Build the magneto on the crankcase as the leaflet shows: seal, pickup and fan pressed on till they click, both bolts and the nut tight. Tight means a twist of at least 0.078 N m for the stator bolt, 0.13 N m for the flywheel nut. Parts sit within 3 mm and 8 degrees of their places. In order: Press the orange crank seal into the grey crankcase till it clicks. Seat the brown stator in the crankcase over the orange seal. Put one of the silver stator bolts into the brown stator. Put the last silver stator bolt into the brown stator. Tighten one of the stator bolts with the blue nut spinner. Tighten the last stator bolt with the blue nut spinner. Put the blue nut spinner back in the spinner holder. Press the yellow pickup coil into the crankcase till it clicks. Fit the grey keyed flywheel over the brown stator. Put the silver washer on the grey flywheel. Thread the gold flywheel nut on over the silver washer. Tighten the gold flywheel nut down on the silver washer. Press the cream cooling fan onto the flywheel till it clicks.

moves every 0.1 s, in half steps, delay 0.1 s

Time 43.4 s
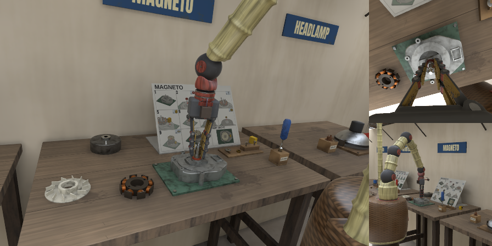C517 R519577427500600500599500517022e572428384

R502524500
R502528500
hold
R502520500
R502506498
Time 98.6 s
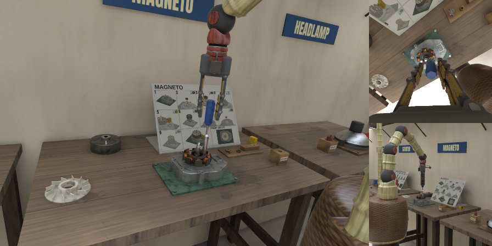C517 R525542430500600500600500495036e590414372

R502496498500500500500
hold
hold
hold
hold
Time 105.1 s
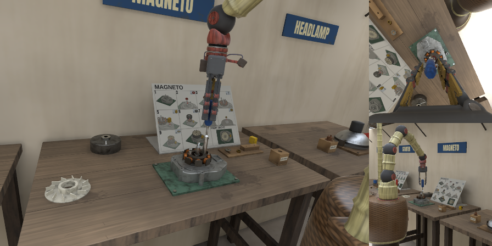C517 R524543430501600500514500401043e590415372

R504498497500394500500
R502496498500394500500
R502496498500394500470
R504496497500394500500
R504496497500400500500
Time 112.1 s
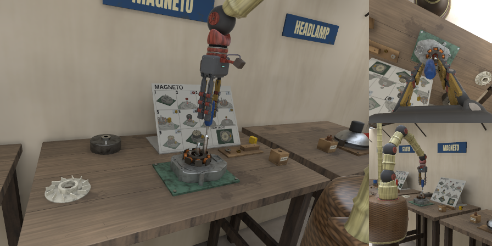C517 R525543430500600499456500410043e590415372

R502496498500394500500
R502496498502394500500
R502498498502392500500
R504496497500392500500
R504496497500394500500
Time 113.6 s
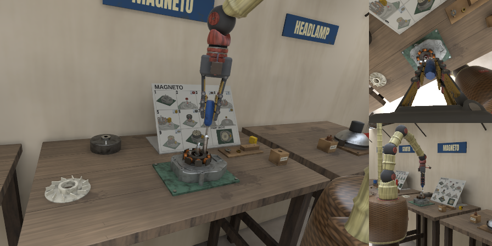C517 R525543430501600500600499496025e590415372

R502496498500586502500
R502496498500602500500
R502496498500602500500
R502496500500604502500
R502496500500604502500
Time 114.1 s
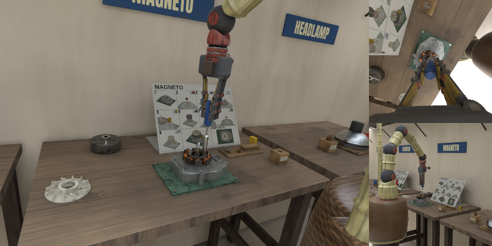C517 R525543430501600500567500425025e590415372

R502496500500604502500
R502496498500602502500
R502496498500602502500
R502496498500604502500
R502496498500604502500
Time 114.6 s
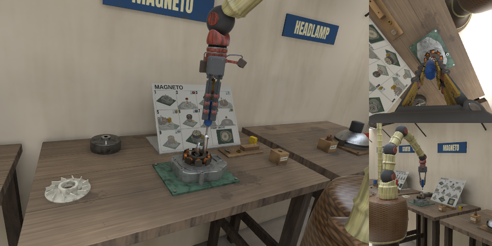C517 R525543430502600500476500403025e590415372

R502496498500604502500
R502496498500604502500
R504496497500604502500
R504496497500604502500
R504496497501604504500
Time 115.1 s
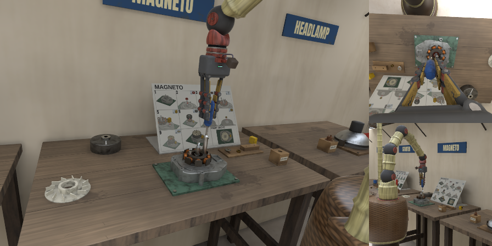C517 R525543430502600500410501457025e590415372

R502496498500602502500
R502496498498602502500
R502496498500604502500
R502498498500604502500
R502498498500604502500
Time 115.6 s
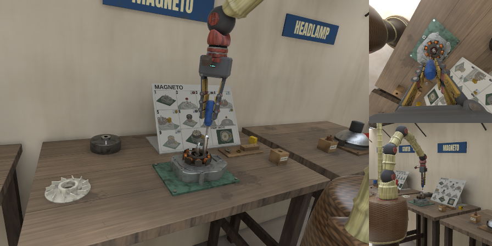C517 R525543430501600500419501559025e590415372

R502498498500604502500
R502498498500604502500
R502498498500604502500
R502498498500602502500
R501498496502596502500
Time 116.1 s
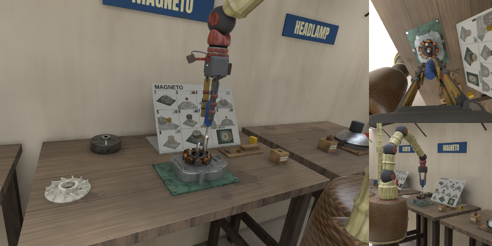C517 R525543430500600499502501600025e590415372

R501498496500562502500
R502498498500524500500
hold
R501498496500504500500
hold
R501498496500502500518
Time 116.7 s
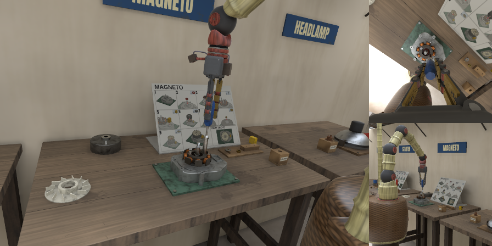C517 R525543430500600500538500593024e590415372

hold
hold
hold
hold
hold
hold
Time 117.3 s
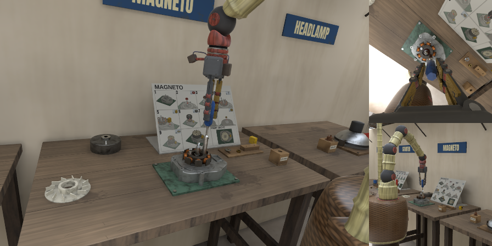C517 R524544430500600500538500592040e590415372

R504494499
R504494499500494500500
R504496499500462500500
R502496498500426500500
R502496498500410500500
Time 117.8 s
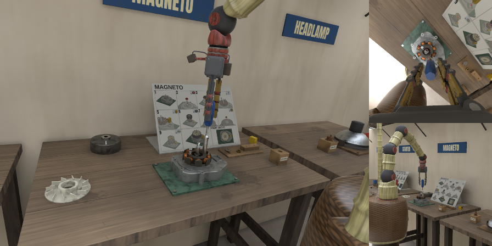C517 R525543430500600500511500599043e590415372

R502496498500408500470
R504496499500408500500
R504496499500414500500
R504496497500446500500
R502496498
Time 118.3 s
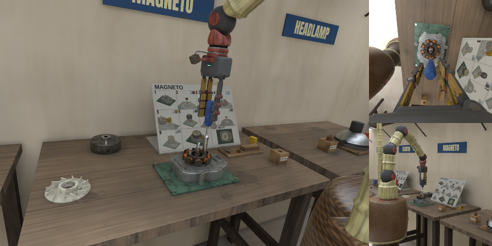C517 R525543430500600499440501580035e590415372

hold
R502496498500500502500
hold
hold
R502496498500536500500
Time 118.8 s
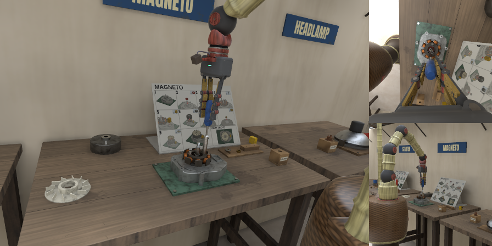C517 R525543430500600500439500579025e590415372

R502496498500564500500
R502496500500550502500
hold
hold
hold
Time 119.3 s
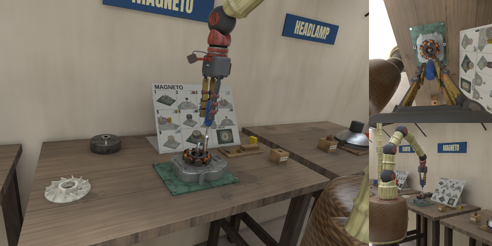C517 R525543430500600499465501594024e590415372

R504496499500498500500
R504494499500492500500
R504482497500490500500
R504468497502488500500
R502464498502470500500
R502468498500450500500
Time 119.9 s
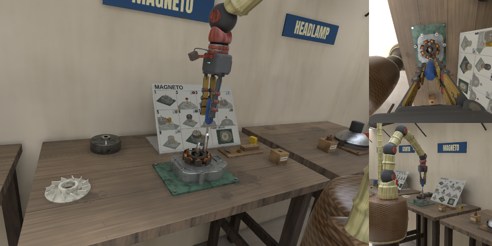C517 R525539430500600500456500590024e592413370

R502472498500434500500
R502472498500426500500
R502472498500422500500
R500472498500420500500
R497474496500420500500
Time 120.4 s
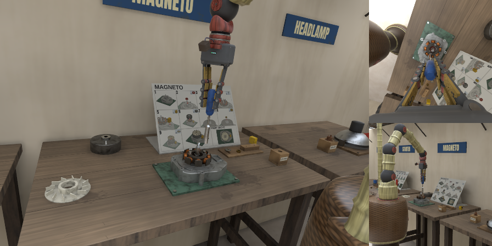C517 R525533430500600499410500544024e594412369

R493476493500422500500
R490480492500422500500
R490482492500422500500
R488486492500420500500
R486488492502420500500
